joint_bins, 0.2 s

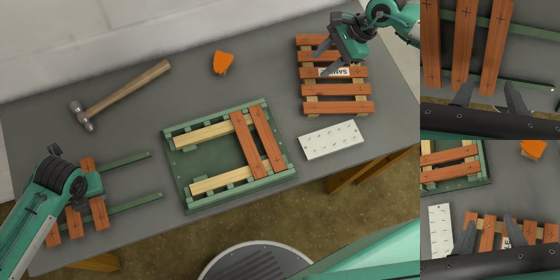R joints 55 71 -63 101 -76 70 -60, 550 -371 153, 7 49 -87, 99 -14 0, 48. L joints 57 59 -71 113 71 -87 44, 507 303 89, -1 -1 -100, -14 -99 1, 50. Torso joints 720. Base. Camera 198 132 1060, 30 -16 -94, -45 -89 0

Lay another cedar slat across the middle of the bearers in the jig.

128 128 128 128 128 128 128 112 126 129 127 126 126 131 126 115 128 128 128 128
